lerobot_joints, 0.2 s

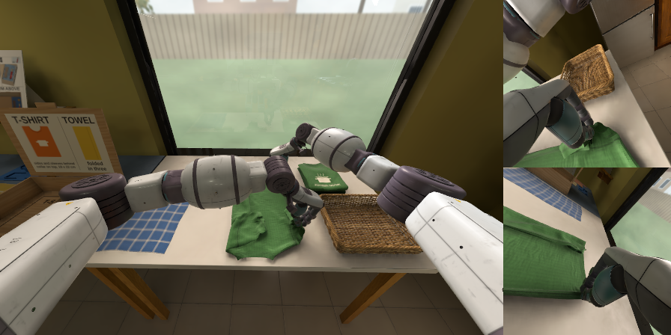R joints 104 25 -74 47 102 -62 -57, 970 -140 52, 5 -1 -100, 36 93 1, 0, tips 21 49 154, 29 60 154, 5 62 155. L joints 102 22 -85 105 70 -56 9, 621 -190 70, -1 1 -100, -27 96 1, 0, tips 20 -39 152, 27 -58 153, 7 -56 152. Torso joints 412. Base. Head 0 35. Camera 233 -1 581, 82 0 -57, 0 -100 0
{"right_j1.pos": 103.9, "right_j2.pos": 24.6, "right_j3.pos": -73.9, "right_j4.pos": 47.4, "right_j5.pos": 102.0, "right_j6.pos": -61.5, "right_j7.pos": -56.5, "right_grip.pos": 0, "right_thumb_x.pos": 20.5, "right_thumb_y.pos": 48.8, "right_thumb_z.pos": 153.6, "right_index_x.pos": 29.4, "right_index_y.pos": 60.1, "right_index_z.pos": 154.1, "right_middle_x.pos": 4.9, "right_middle_y.pos": 61.8, "right_middle_z.pos": 155.3, "left_j1.pos": 102.5, "left_j2.pos": 22.1, "left_j3.pos": -85.2, "left_j4.pos": 104.8, "left_j5.pos": 69.9, "left_j6.pos": -56.1, "left_j7.pos": 8.7, "left_grip.pos": 0, "left_thumb_x.pos": 19.7, "left_thumb_y.pos": -39.0, "left_thumb_z.pos": 152.0, "left_index_x.pos": 27.3, "left_index_y.pos": -58.3, "left_index_z.pos": 153.2, "left_middle_x.pos": 6.7, "left_middle_y.pos": -55.9, "left_middle_z.pos": 152.0, "t1.pos": 412.1, "forward.pos": 0.0, "left.pos": 0.0, "turn_left.pos": 0.0, "pan.pos": 0.0, "tilt.pos": 34.9}

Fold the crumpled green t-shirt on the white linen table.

{"right_j1.pos": 104.4, "right_j2.pos": 24.4, "right_j3.pos": -74.1, "right_j4.pos": 48.0, "right_j5.pos": 101.7, "right_j6.pos": -61.5, "right_j7.pos": -55.4, "right_grip.pos": 0, "right_thumb_x.pos": 24.1, "right_thumb_y.pos": 76.4, "right_thumb_z.pos": 142.2, "right_index_x.pos": 28.5, "right_index_y.pos": 42.9, "right_index_z.pos": 147.0, "right_middle_x.pos": 6.6, "right_middle_y.pos": 51.3, "right_middle_z.pos": 149.4, "left_j1.pos": 103.3, "left_j2.pos": 23.8, "left_j3.pos": -85.0, "left_j4.pos": 106.2, "left_j5.pos": 71.1, "left_j6.pos": -56.3, "left_j7.pos": 8.4, "left_grip.pos": 0, "left_thumb_x.pos": 23.9, "left_thumb_y.pos": -60.6, "left_thumb_z.pos": 145.6, "left_index_x.pos": 28.7, "left_index_y.pos": -43.2, "left_index_z.pos": 146.1, "left_middle_x.pos": 7.0, "left_middle_y.pos": -53.1, "left_middle_z.pos": 149.6, "t1.pos": 411.9, "forward.pos": 0.1, "left.pos": -0.1, "turn_left.pos": 0.0, "pan.pos": 0.0, "tilt.pos": 34.9}
